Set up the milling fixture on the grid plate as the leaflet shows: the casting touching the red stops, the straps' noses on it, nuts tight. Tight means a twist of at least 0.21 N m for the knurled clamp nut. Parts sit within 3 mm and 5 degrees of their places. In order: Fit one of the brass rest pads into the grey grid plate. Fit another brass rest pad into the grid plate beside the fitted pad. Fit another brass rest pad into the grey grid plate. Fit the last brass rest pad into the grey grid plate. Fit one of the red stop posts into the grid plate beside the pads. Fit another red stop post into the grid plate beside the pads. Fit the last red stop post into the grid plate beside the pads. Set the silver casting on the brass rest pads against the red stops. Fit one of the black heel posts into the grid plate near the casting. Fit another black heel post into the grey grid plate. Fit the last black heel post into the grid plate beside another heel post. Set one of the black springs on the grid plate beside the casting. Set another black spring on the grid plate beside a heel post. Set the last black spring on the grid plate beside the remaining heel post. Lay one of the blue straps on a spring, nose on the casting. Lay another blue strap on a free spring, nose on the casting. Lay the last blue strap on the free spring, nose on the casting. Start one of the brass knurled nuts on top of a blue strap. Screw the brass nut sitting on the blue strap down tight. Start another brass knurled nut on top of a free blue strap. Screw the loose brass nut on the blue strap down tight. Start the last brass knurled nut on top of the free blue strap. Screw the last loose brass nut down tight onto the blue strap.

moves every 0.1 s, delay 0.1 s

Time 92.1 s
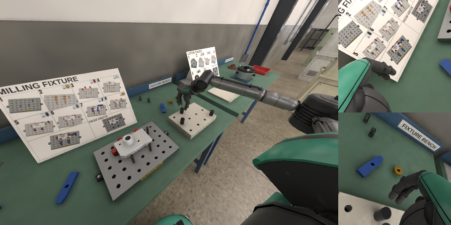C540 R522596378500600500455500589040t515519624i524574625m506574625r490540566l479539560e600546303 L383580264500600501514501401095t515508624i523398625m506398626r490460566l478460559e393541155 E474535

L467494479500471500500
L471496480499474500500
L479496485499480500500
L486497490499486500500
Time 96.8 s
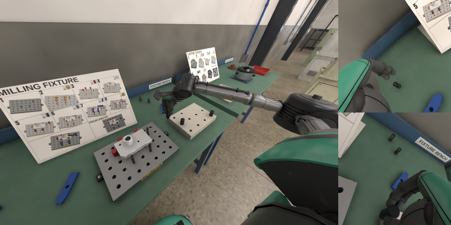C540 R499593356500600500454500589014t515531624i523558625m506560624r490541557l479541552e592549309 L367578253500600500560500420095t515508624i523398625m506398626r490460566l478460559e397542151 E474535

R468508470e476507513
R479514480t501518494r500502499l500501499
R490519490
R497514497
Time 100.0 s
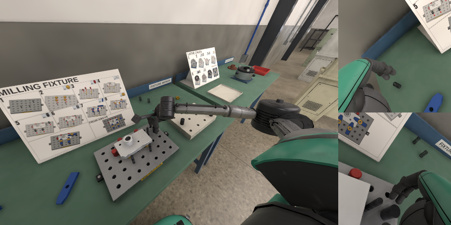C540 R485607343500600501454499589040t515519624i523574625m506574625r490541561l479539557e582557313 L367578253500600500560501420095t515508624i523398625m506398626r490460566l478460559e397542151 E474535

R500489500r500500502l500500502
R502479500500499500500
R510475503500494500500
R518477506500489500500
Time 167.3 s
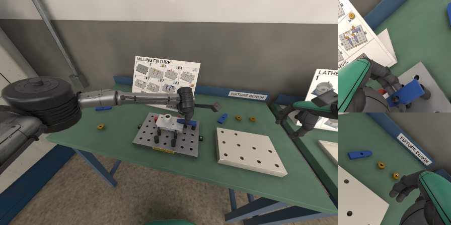C541 R602575315500600501514499599048t515515624i524578626m506578625r490540566l479539560e626529209 L521601347500600500477500403020t515470624i523435625m506435625r490458556l478458551e436538295 E498535

Lt500493498i500504499m500503499
Lt500501500i500499500m500499500r500501500
Lt500501500r500501500
Lt500501500i500498500m500498500
Lt500502500i500498500m500498500
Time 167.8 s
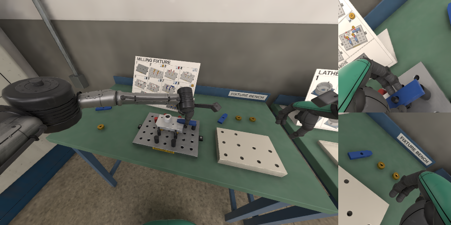C541 R602575315500600501514499599048t515515624i524578626m506578625r490540566l479539560e626529209 L521601347500600500477500403025t515473624i523433626m506433625r490458556l478458551e436538295 E498535

Lt500506500i500494500m500494500r500500501l500501501
Lt500512500i500489500m500489500r500502503
Lr500501506l500501504
Lt500507500r500501504l501501503
Lt500502500r500500503l501501506
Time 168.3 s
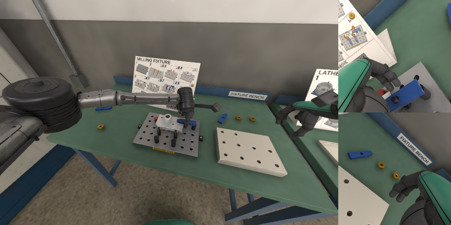C541 R602575315500600501514499599048t515515624i524578626m506578625r490540566l479539560e626529209 L521602347500600500477500403046t515484624i524423626m506423625r490460560l478460553e436538295 E498535

Lr500500502
L499498499r500500502l501501504
L499488499r500500502l500500502
L498477501r500500502
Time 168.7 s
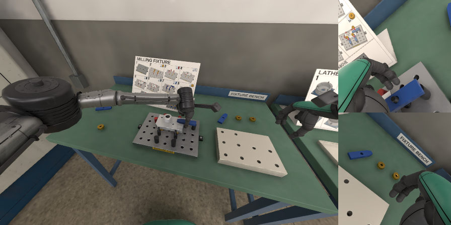C541 R602575315500600501514499599048t515515624i524578626m506578625r490540566l479539560e626529209 L521601346500600500477500403048t515485624i524422626m506422625r490460563l478461558e436537295 E498535

L489472504500499500500r500500502l500500501e490484498
L477474507500498500500r500500502e481483496
L464483512500497500500
L455494516499496500500
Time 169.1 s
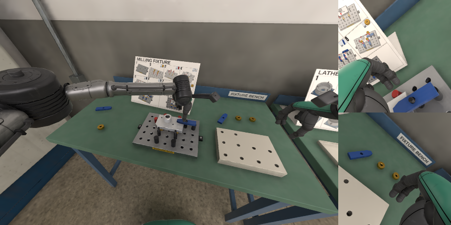C541 R602575315500600501514499599048t515515624i524578626m506578625r490540566l479539560e626529209 L516591348500600501478501402048t515485624i524422626m506422625r490460565l478461559e431532294 E498535

L450501517499496500500
L449505518500496500500e468501489
L449507517500496500500
L449506517500496500500
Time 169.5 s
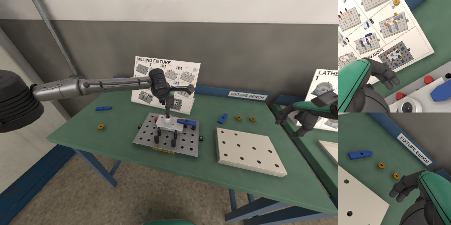C541 R602575315500600501514499599048t515515624i524578626m506578625r490540566l479539560e626529209 L495591355500600500484500401048t515485624i524422626m506422625r490460566l478461560e417532290 E498535

L448506517500495500500
L449506518500495500500e477502487
L449506518500496500500e479501487
L449505518500496500500e481503487
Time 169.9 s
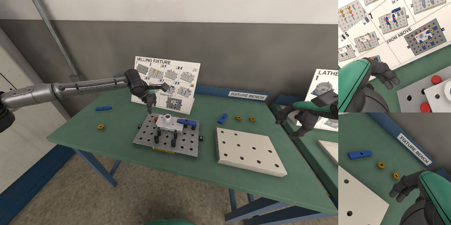C541 R602574315500600501514499599048t515515624i524578626m506578625r490540566l479539560e626529209 L470594363500600500492500400048t515485624i524422626m506422625r490460566l478461560e403534282 E498535

L449506517500495500500e484503488
L449506517500495500500
L449506517500496500500
L449506518500496500500
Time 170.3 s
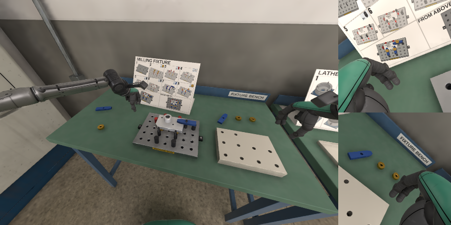C541 R602575315500600501514499599048t515515624i524578626m506578625r490540566l479539560e626529209 L450597370500600500498500400048t515485624i524422626m506422625r490460566l478461560e398535279 E498535

L449506517500495501500
L449506517501495501500e496501497
L449505517501495500500
L449505517500496500500
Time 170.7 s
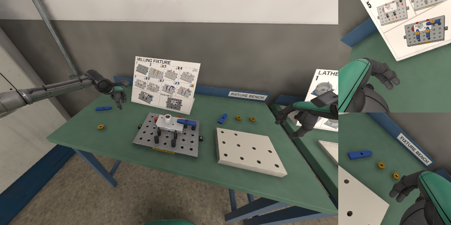C541 R602575315500600501514499599048t515515624i524578626m506578625r490540566l479539560e626529209 L428599377500600500504500400048t515485624i524422626m506422625r490460566l478461560e395537276 E498535

L450506517500496500500
L450506518501495500500
L451508517501495500500
L455511516501496500500
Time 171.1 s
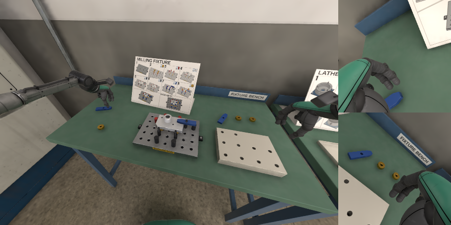C541 R602575315500600501514499599048t515515624i524578626m506578625r490540566l479539560e626529209 L405602384500600499511499401048t515485624i524422626m506422625r490460566l478461560e397540277 E498535

L470518511
L485522505500499501500
L495516502500499501500
hold
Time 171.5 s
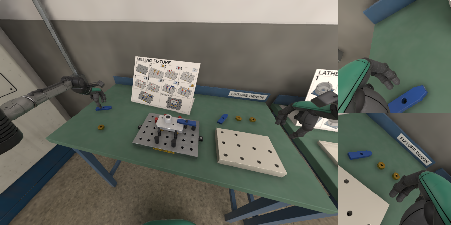C541 R602575315500600501514499599048t515515624i524578626m506578625r490540566l479539560e626529209 L391609388500600499515499401048t515485624i524422626m506422625r490460566l478461560e404546282 E498535

hold
hold
L499502501501500500500t500495500i500505500m500505500
L497505501501501500500
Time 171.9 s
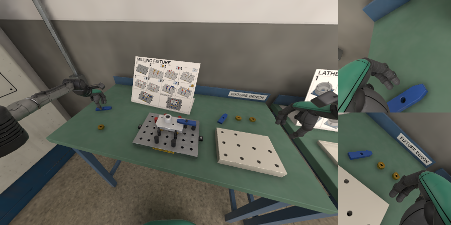C541 R602575315500600501514499599048t515515624i524578626m506578625r490540566l479539560e626529209 L391611389500600499515499401048t515485624i524422626m506422625r490460566l478461560e405547283 E498535

L498508501i500505500m500505500
L499510500t500496500i500504500m500504500
L500510500t500498500i500502500m500501500
L499507500t500489499i500506499m500505499r500500498l501500498
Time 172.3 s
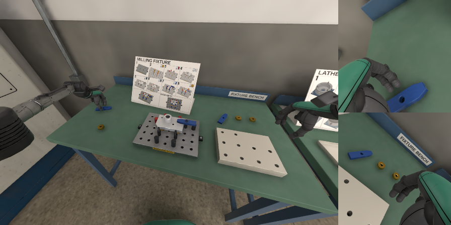C541 R602575315500600501514499599048t515515624i524578626m506578625r490540566l479539560e626529209 L390615389500600500515500401036t515479624i524428626m506428625r490460566l478461560e407550284 E498535

Lt500501500i500501500m500501500r500500501l501500500
Lt500491498i500505499m500505499r500500499l501500499
Lt500503500i500498500m500499500r500500501l500500501
L500500500
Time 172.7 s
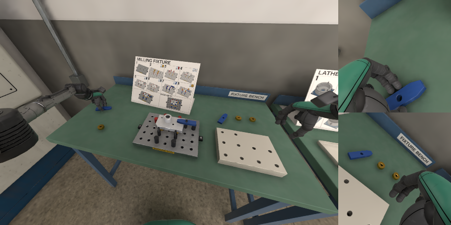C541 R602575315500600501514499599048t515515624i524578626m506578625r490540566l479539560e626529209 L390616389500600500515500401027t515473623i524432625m506432625r490460565l479461559e408550284 E498535

Lt500505502m500497501
Lt500500501i500502501m500502501
Lt500496500i500504500m500504500
Lt500493500m500505500
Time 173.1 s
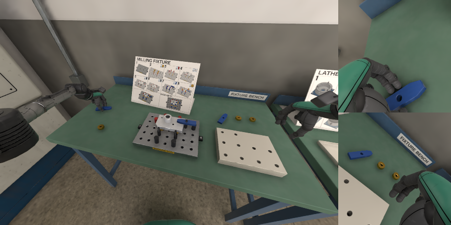C541 R602575315500600501514499599048t515515624i524578626m506578625r490540566l479539560e626529209 L390616389500600500515500401029t515475625i524432626m506432625r490460566l479461560e408550284 E498535

Li500506500m500505500
Lt500496500m500505500
Lt500498499i500499500m500501499
Lt501488496i499504498m500505497r500500499l500500499
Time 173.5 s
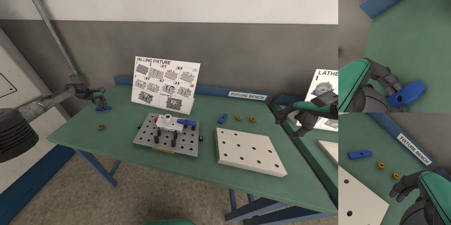C541 R602575315500600501514499599048t515515624i524578626m506578625r490540566l479539560e626529209 L390616389500600500515500401023t515473625i524435626m507435626r490460566l479461560e408550284 E498535

Lt502477492i499509496m499509495r500500497l501500497
L500498500t503471489i498513495m499513494
L502488499i498513496m499513495r500500497
L506478496500498500500t503474490r500500497l501500497e481483491
L517476489500494500500
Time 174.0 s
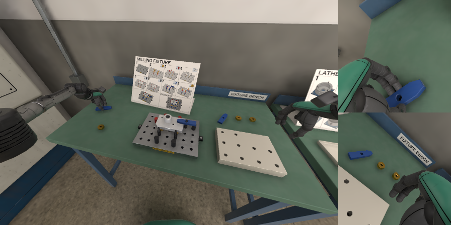C541 R602575315500600501514500599048t515515624i524578626m506578625r490540566l479539560e626529209 L391615389500600500515500401020t515470624i523435625m506435625r490460563l479461557e406549283 E498535

L528480482500490500500t502474490r500500497
L536484477500487500500r500499497l500500498
L541487475500485500500
L543489474499484500500
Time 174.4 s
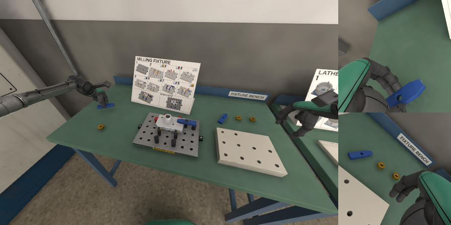C541 R602575315500600501514499599048t515515624i524578626m506578625r490540566l479539560e626529209 L402606382500600501528501404020t515470624i523434625m506435625r490460560l479461554e396540276 E498535

L544490474499484500500r500499498l500499499
L544490474499484500500
L544489474499484500500e509491508
L544489474499484500500r499499499l500499499e512491510
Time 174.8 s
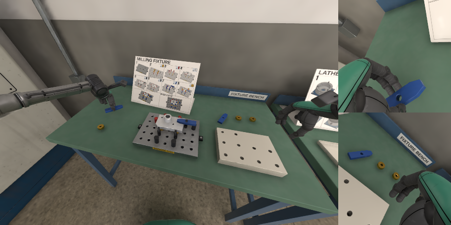C541 R602575315500600501514499599048t515515624i524578626m506578625r490540566l479539560e626529209 L423602370500600501552501415020t515470624i523434625m506435625r490459557l479460552e395535276 E498535

L545489474499484500500e516492513
L545490474499484500500
L545489474499484500500
L545489474499484500500
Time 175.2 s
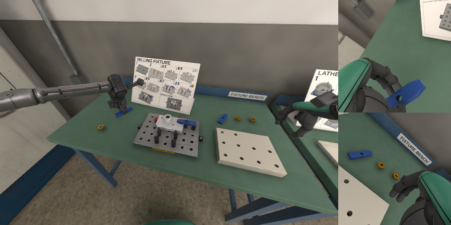C541 R602575315500600501514499599048t515515624i524578626m506578625r490540566l479539560e626529210 L440598360500600501569501428020t515470624i523435625m506435625r490458557l478459552e400534280 E498535

L545490474499484500500
L545490473499484501500e534497519
L546489473499485500500e535493517
L546489473499485500500e539485515
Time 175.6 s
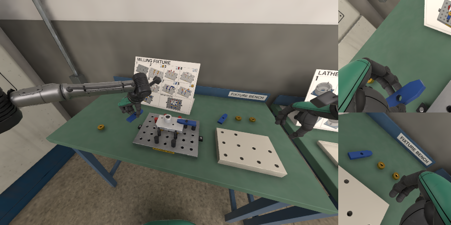C541 R602575315500600501514499599048t515515624i524578626m506578625r490540566l479539560e626529209 L459594349499600501584501446020t515470624i523435625m506435625r490458556l478459551e411533287 E498535

L546489474499484500500e543476512
L544491474499484500500e546474509
L542494475499485500500e545480506
L531504482499489500500e533494504
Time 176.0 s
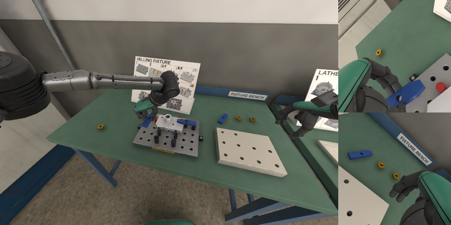C541 R602575315500600501514499599048t515515624i524578626m506578625r490540566l479539560e626529209 L480590337499600501595501470020t515470624i523435625m506435625r490458556l478459551e433522293 E498535

L517516490499494500500e519509504
L506514497e507508502
L502506499e503503501
hold
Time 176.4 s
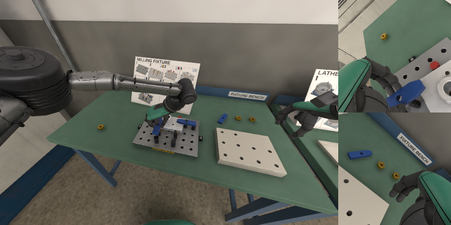C541 R602575315500600500514500599048t515515624i524578626m506578625r490540566l479539560e626529209 L486595333499600500597501478020t515470624i523435625m506435625r490458556l478459551e438525294 E498535

L500499499t501475491i499513496r500499499l500499499
hold
L500499500499501499500
L500500501
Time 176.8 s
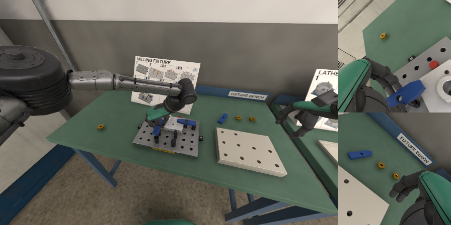C541 R602575315500600501514499599048t515515624i524578626m506578625r490540566l479539560e626529209 L487595333499600500597501477020t514470624i523435625m506435625r490457556l478458551e438524294 E498535

L500504501499501499500
L500508500
L500512500
L500515500
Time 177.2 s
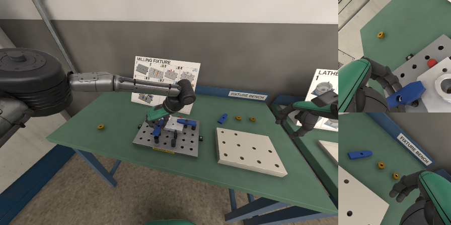C541 R602575315500600501514499599048t515515624i524578626m506578625r490540566l479539560e626529209 L487597333500600499597499476020t514470624i523435625m506435625r490457556l478458551e438526294 E498535

L500511499
L500504499
Lt504478491i498513496m499514494
hold
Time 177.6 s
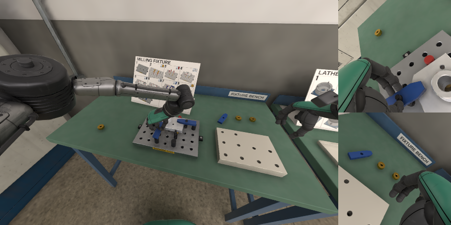C541 R602575315500600501514499599048t515515624i524578626m506578625r490540566l479539560e626529209 L487601334501600499597499476014t514465622i523436625m506435625r490457556l478458551e438528295 E498535

R500500501 L501503499t503481493i499511497m500512496
R498502506500497500500 Lt501492498i500505499m500505499
R495506513500493500500 Lt500501500i501500500m501500500
R491511522500489500500 L500495499t500502500i500499500m500499500
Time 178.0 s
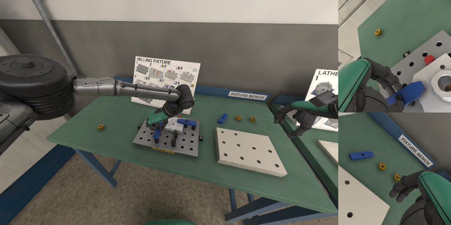C541 R602575317500600501511499599048t515515624i524578626m506578625r490540566l479539560e627529211 L487601334501600499597499477015t514464623i524435625m506435626r490457556l478458551e438528295 E498535

R488515530500486500500 L498484499500501500500t500503500i499498499m500498499
R487516534500484500500 L487476497501505500500t500504500i499498499m500498499e483477494
R486516534500483500500 L473476492500509501500t500512501i500491500m500492500r500501502l500501501e471467489
R485516533501482500500 L460481488500513501500t500517502i500486501m500487501r500502506l501502505e457472484
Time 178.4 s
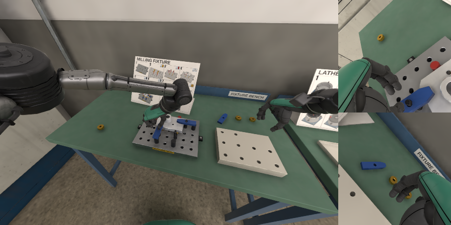C541 R596582329500600500489500599048t515515624i524578626m506578625r490540566l479539560e628532223 L483594332501600500596499471020t514468623i523433624m506433625r490457556l478458551e434523294 E498535

R485517533501482500500 L452488487500515500500t501515502i500489501r500501505l501502504e447481479
R485517534501483500500 L449492487499516500500t501510501m500494500r500501503l501502506
R485516535501483500500 L449492487499516500500r500502504
R486515535501483500500 L450491486500517500500l500500504
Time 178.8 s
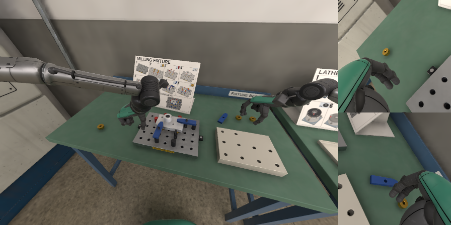C541 R590589344500600500463500593048t515515624i524578626m506578625r490540566l479539560e628538240 L463588326501600500587499450049t515484625i523421626m506421626r490459561l478461556e413514284 E498535

R487516534501483500500 L450492485500517501500l501500502
R487516534501483500500 L451492489500516501500r500500502
R486517534500483499500 L450492495500516500500r500499501
R487519533500483499500e476510539 L449493501500516500500r500499501l500500501
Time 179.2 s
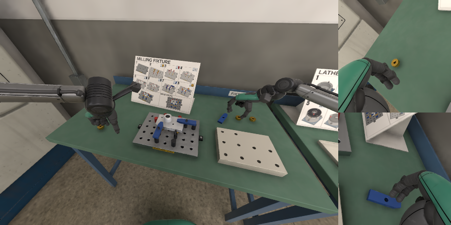C541 R584596359500600500440500580048t515515624i524578626m506578625r490540566l479539560e621545258 L441584321501600500571500430050t515485625i523421626m506421625r490461565l479461559e389516265 E498535

R487521531501484500500 L449493504500516501500r500499501
R491523522501489500500 L449493501500515501500
R496525510501495500500 L449493495500514500500
R500516503 L450492487500515500500
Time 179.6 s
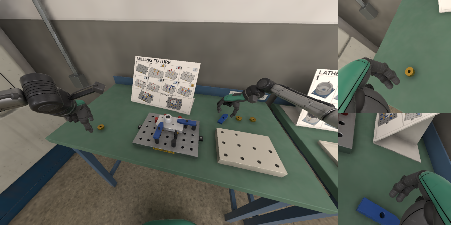C541 R579607370500600499426501567048t515515624i524578626m506578625r490540566l479539560e610550274 L419582321500600500553500415050t515485625i523421626m506421625r490460566l479461560e375527240 E498535

L452492481500515500500
L456493475500515500500
L460494471500515500500e509540448
L470495474500513501500e511533461
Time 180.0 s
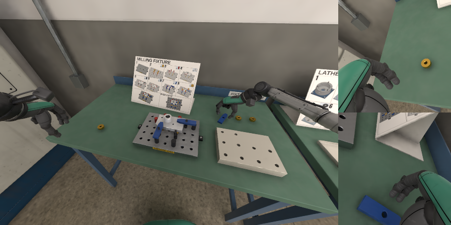C541 R579609371500600500425500567048t515515624i524578626m506578625r490540566l479539560e609552275 L399578312501600500533500406050t515485625i523421626m506421625r490460566l479461560e372544215 E498535

L481496480500510501500
L490497488
hold
L500500500500500500500
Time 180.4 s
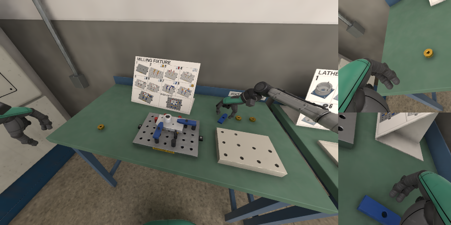C541 R579609371500600500426500567048t515515624i524578626m506578625r490540566l479539560e609552275 L392577305500600501522501402050t515485625i523421626m506421625r490460566l479461560e377554203 E498535

L500500500
hold
hold
hold
hold
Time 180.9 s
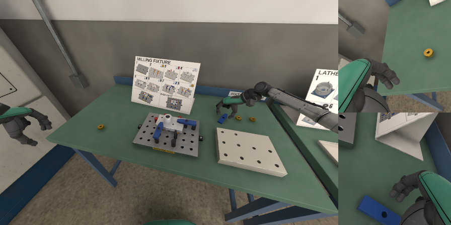C541 R579609371500600500426500567048t515515624i524578626m506578625r490540566l479539560e609552275 L392577305500600501522501402050t515485625i523421626m506421625r490460566l479461560e377555202 E498535

R500500499
hold
hold
R499502498t500502500i500498500m500498500
R498505497t500505500i500494500m500495500
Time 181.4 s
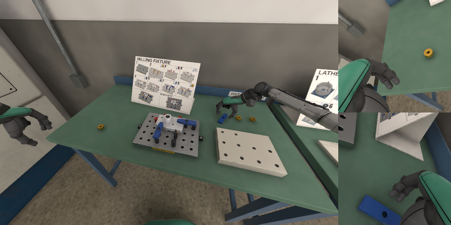C541 R579609370500600500426500567048t515515624i524578626m506578625r490540566l479539560e609552274 L392577305500600501522501402050t515485625i523421626m506421625r490460566l479461560e377554203 E498535

R499508497m500495500
R500510498499499500500t500505500i500494500m500495500
R500509499t500504500i500497500
R499506500500500500500t500501500
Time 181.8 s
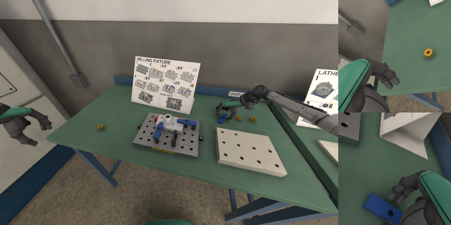C541 R579613369500600499425500566037t515520624i524572626m506572625r490540566l479539560e609553274 L392577305500600501522501402050t515485625i523421626m506421625r490460566l479461560e377554203 E498535

Rt501506499i500496499m500496499r500500499l500500498
Rt501500500i500499500m500499500r499500500l501500500
Rt500501500i500501500
Rr500500501l500500501
Rt500501500i500497500m500498500
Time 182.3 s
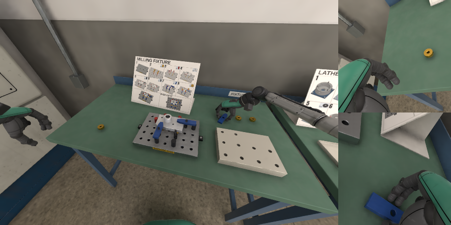C541 R578614369500600500425500566032t515523624i524570626m506570625r490540566l479539560e609554274 L392577305500600501522501402050t515485625i523421626m506421625r490460566l479461560e377554203 E498535

Rt500504500i500494500m500495500
hold
Rt500504500i500494500m500495500
Rt500503500i500494500m500495500
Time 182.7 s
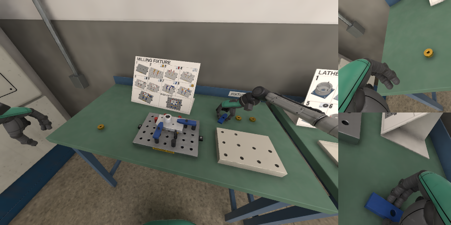C541 R578614369500600500425500566024t515526624i524565626m506565625r490540566l479539560e609554274 L392577305500600501522501402050t515485625i523421626m506421625r490460566l479461560e377554202 E498535

Rt500499500i500498500m500499500
Rt501510498i499495498m500496498r500500499l500500499
Rt502522494i498491496m500492496r500500497l501500497
R500499499t503529490i498487495m499488495
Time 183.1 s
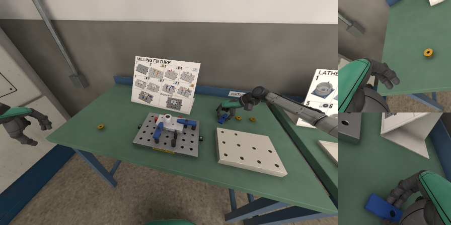C541 R578614369500600500425500566022t515526624i524563626m506564625r490540566l478539559e609554274 L392577305500600501522501402050t515485625i523421626m506421625r490460566l479461560e377554202 E498535

R497488498500499500500r500500497
R492477496500498500500t503528490i498485495m499487495r500500497l501500497
R479472489500496500500r500500497
R465474481500493500500r500500497
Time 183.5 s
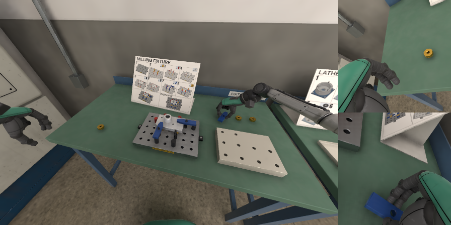C541 R576608368500600500424500565020t515528624i524563625m506563625r490540562l479539556e610552273 L392577305500600501522501402050t515485625i523421626m506421625r490460566l479461560e377554202 E498535

R457478476500491500500r500500497l500500498
R453481475500491500500e504492497
R453483475500491500500r500501497l500500498e502492500
R452483474500490501500
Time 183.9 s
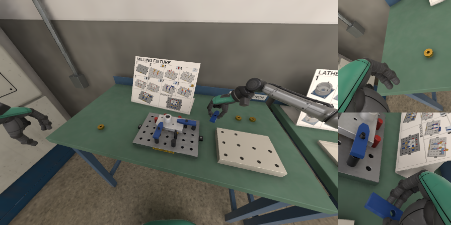C541 R554599356501600500415500553020t515528624i524563625m506563625r491540558l479539553e613548271 L392577305500600501522501402050t515485625i523421626m506421625r490460566l479461560e377554202 E498535

R452484474499490501500
R453483475499491500500t502528490r499501499l500501499
R453483475500491500500
R453483475500490500500
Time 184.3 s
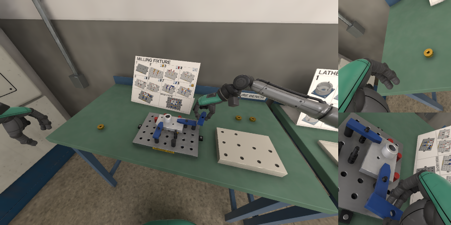C541 R534592345501600500409501541020t515528624i524563625m506563625r490541557l479540552e611547274 L392577305500600501522501402050t515485625i523421626m506421625r490460566l479461560e377554202 E498535

R452483474500490501500r500502499l500501499e487496515
R453484475500491501500e486494516
R456491476499491500500
R461502478499492500500
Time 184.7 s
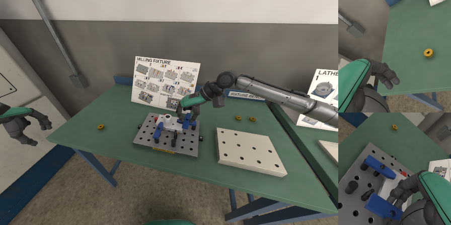C541 R516586335500600500404500529020t515528624i524563625m506563625r490543556l478541551e607546279 L392577305500600501522501402050t515485625i523421626m506421625r490460566l479461560e377554202 E498535

R474514486500495500500
R488521493
R497515497500499501500
R500505499
